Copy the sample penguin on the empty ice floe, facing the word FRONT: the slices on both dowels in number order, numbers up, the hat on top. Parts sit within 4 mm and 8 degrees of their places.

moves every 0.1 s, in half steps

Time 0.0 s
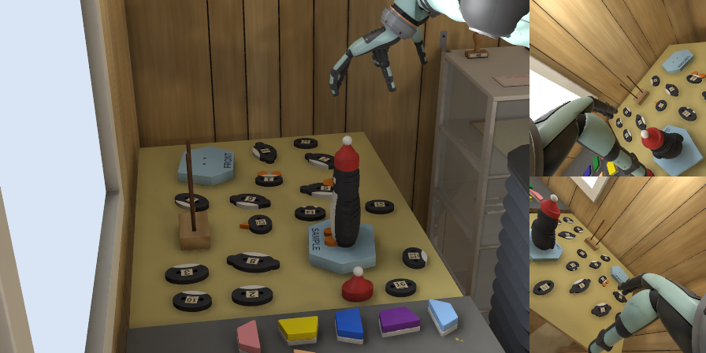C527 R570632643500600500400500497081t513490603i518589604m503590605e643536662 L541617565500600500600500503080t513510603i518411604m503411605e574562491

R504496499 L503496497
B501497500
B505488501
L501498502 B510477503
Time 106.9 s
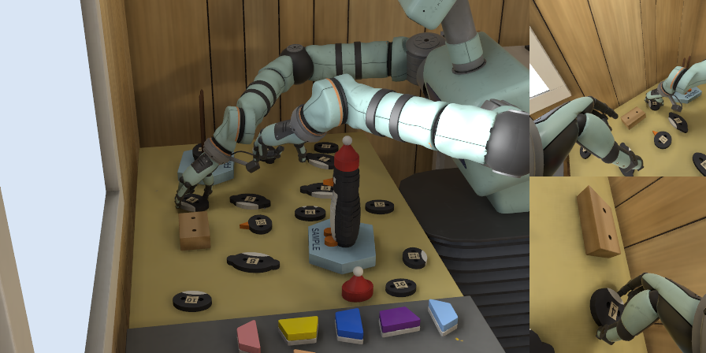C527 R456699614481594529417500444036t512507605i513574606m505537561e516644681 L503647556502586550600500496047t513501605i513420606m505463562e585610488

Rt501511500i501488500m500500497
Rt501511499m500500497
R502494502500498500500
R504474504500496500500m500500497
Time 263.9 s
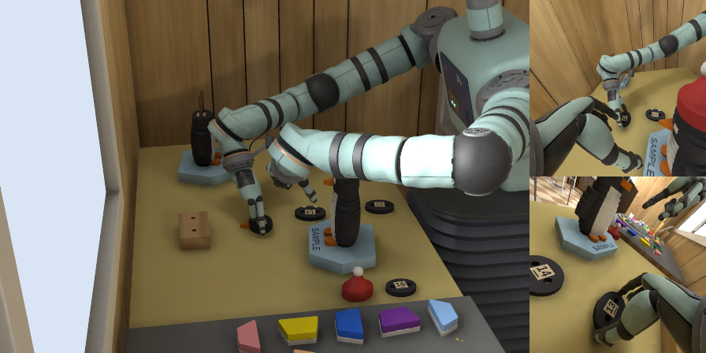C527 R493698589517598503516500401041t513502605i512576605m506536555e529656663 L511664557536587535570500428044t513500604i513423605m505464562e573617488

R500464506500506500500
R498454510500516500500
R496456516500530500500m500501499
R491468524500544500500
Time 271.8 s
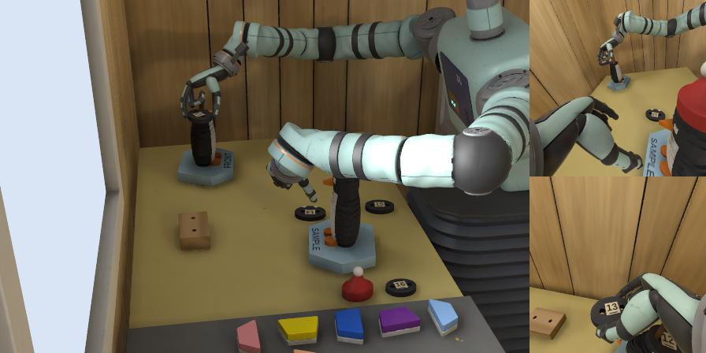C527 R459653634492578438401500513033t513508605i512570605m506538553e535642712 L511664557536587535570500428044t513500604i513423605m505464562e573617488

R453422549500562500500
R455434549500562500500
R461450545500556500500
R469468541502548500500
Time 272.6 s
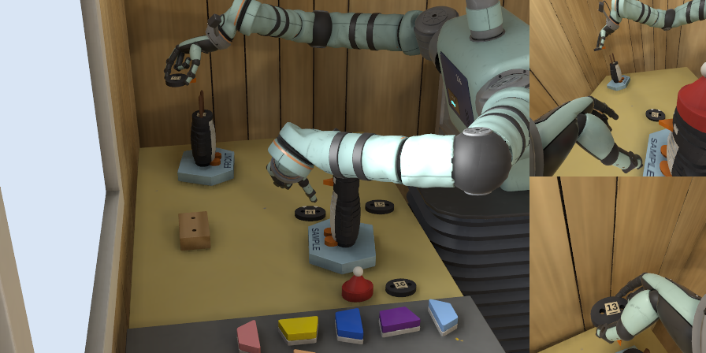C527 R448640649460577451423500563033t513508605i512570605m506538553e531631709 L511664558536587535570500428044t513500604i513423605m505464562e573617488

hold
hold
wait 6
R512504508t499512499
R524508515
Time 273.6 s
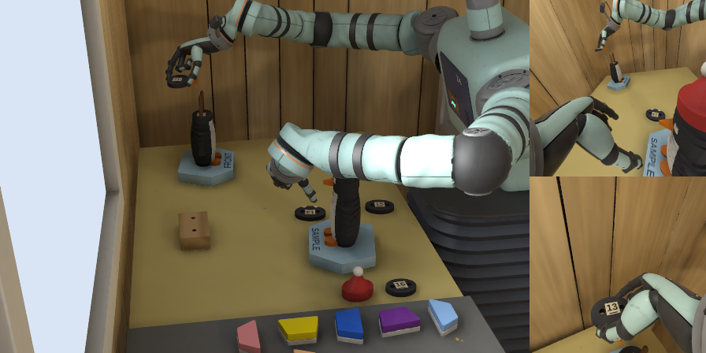C527 R449642650460578451423500563033t513508604i512570605m506538553e532632710 L511664557536587535570500428044t513500604i513423605m505464562e573617488

R536512521
R541516525
R541516525500498500500
R537516523
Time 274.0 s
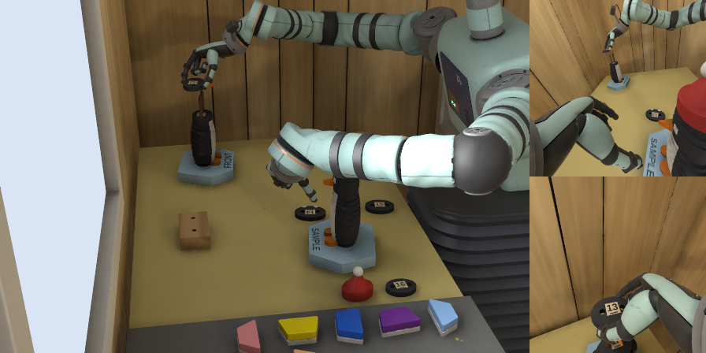C527 R458646655460577451422500563033t512508604i512570605m506538553e537633718 L511664558536587535570500428044t513500604i513423605m505464562e573617488

R528516517
R516514508
R506514502
R502518500
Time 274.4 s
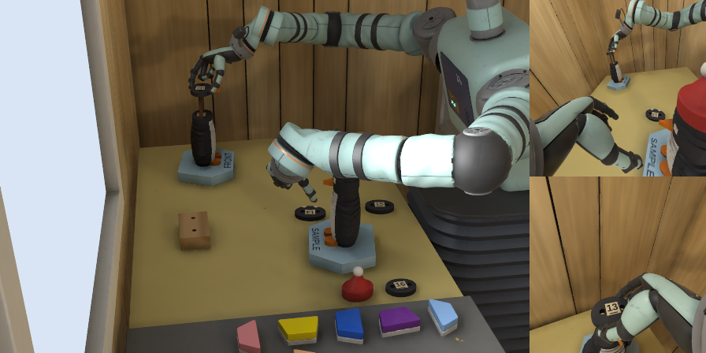C527 R460650656460577451422500563033t512508604i512570605m506538553e540635721 L511664557536587535570500428044t513500604i513423605m505464562e573617488

R500528500500498498500
R500538500500494498500
R500544500500494500500
R500544500500496502500
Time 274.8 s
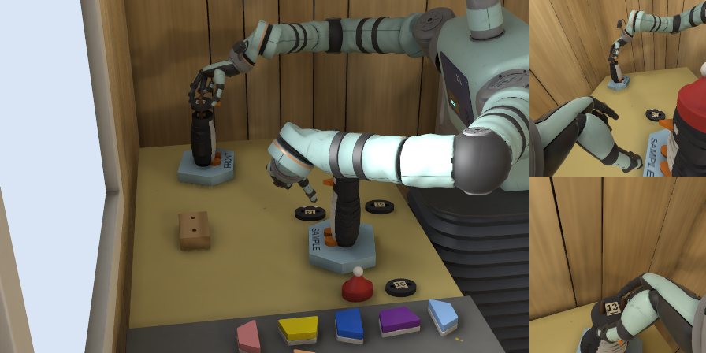C527 R460659656463578450420500560033t512508604i512570605m506538553e541639721 L511664558536587535570500428044t513500604i513423605m505464562e573617488

R500532500
R502520500500498500500
R502508502
hold
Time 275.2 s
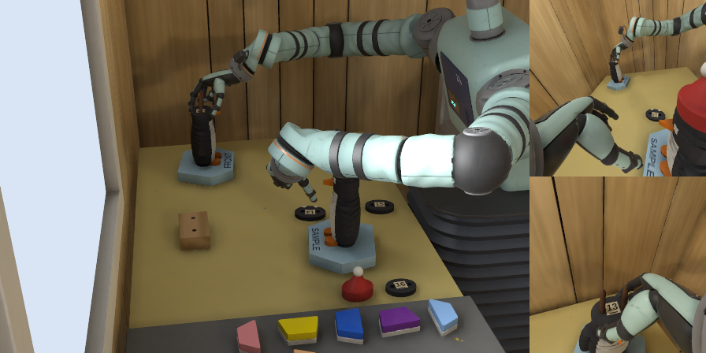C527 R460663656463578449419500559033t513508604i513570605m506538553e542642722 L511664557536587535570500428044t513500604i513423605m505464562e573617488

hold
R502498500
Rt501509500i501491500
Rt500503500i500497500
R502500500t500499500i500501500
Ri500501500
R502498502t500498500i500502500
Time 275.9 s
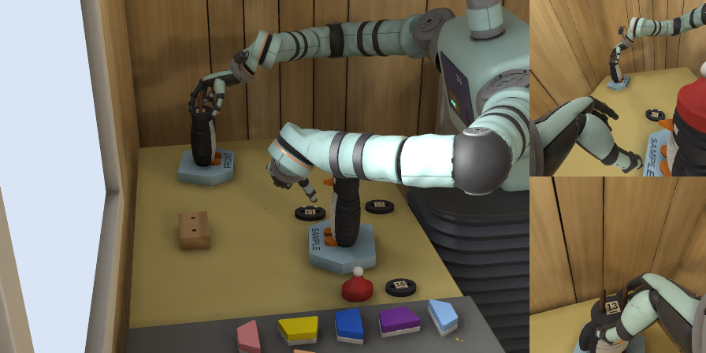C527 R460663656463578449419500559036t513506605i513571605m506538553e542643722 L511664558536587535570500428044t513500604i513423605m505464562e573617489

R504494504t500498500i500502500
R508488508t500494500i500506500m500500502
R518478518t500490500i500511500m500499505
R527468531i500509500m500498506
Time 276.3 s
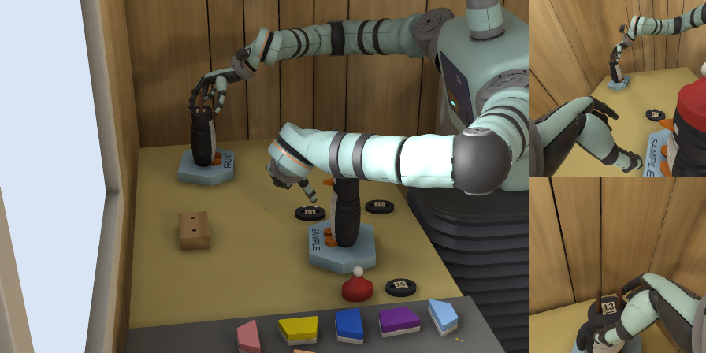C527 R461661658463578449419500559045t513500605i513578606m506537555e544641724 L511664557536587535570500428044t513500604i513423605m505464562e573617488

R533460539m500499506
R537460539500496500500m500500505
R544472517498486500500
R548486487498474500500
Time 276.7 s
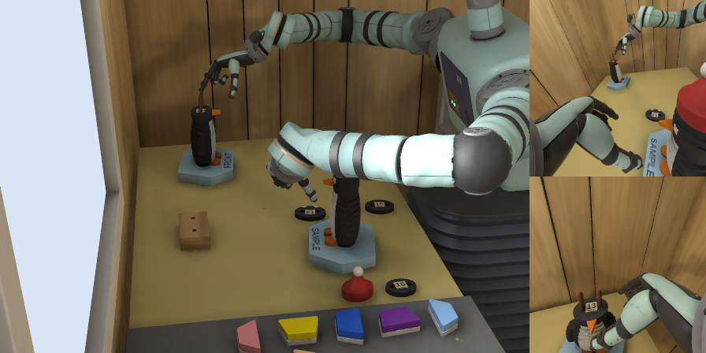C527 R470654665465577447417500555052t513495605i513583605m506536561e551635732 L511664558536587535570500428044t513500604i513423605m505464562e573617488

R553504457496460502500
R560518431494446502500
R562526419494440502500
R562530415494438500500
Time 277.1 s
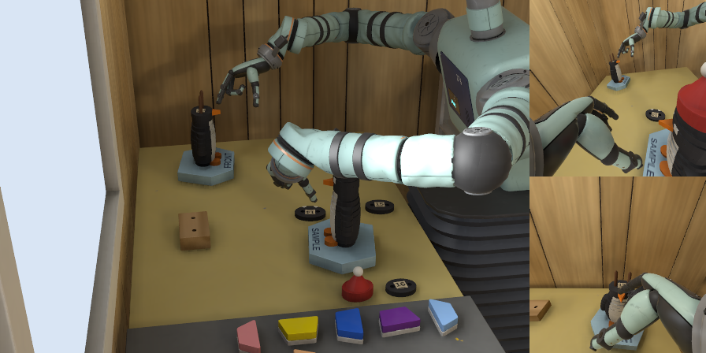C527 R482658651485575436402500522052t513495605i513583605m506537562e555638734 L511664558536587535570500428044t513500604i513423605m505464562e573617489

R564536411494436500500m500500501
R562542409492436500500
R560546411492438498500
R562550411494438498500
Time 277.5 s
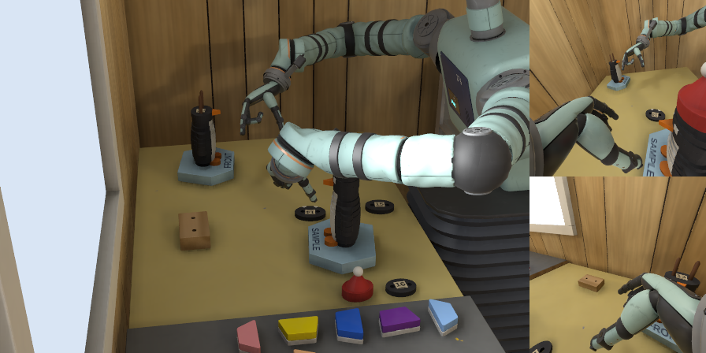C527 R496667631517572433403501475052t513495605i513583605m506536563e551646729 L511664558536587535570500428044t513500604i513423605m505464562e573617489

R562554413494440498500
R560556411494440498500
R558560413494442498500
R556564417494446496500
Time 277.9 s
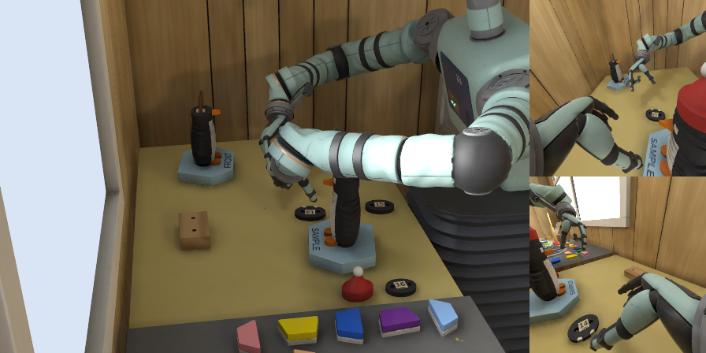C527 R509680612546569445423500436052t513495605i513583605m506537563e544658716 L511664557536587535570500428044t513500604i513423605m505464562e573617489

R550564429496454496500
R541558445498462498500
R527546467498476500500
R512530484500490500500
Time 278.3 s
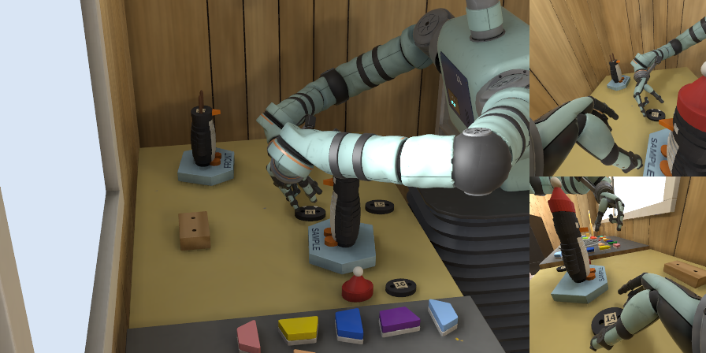C527 R518693600562567459445500417052t513495605i513583605m506537563e541667701 L511664557536587535570500428044t513500604i513423605m505464562e573617489

R506514496
hold
hold
hold
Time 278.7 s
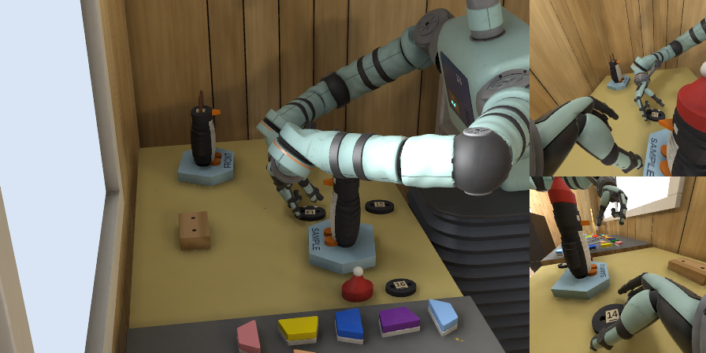C527 R518695600562567460445500416052t513495605i513583605m506537563e541668700 L511664557536587535570500428044t513500604i513423605m505464562e573617488

R502510504500498500500t500505500i500495500
R502520508500496500500t500511500i500489500
R504516508t500511500i500489500
R504506504t500510500i500489500
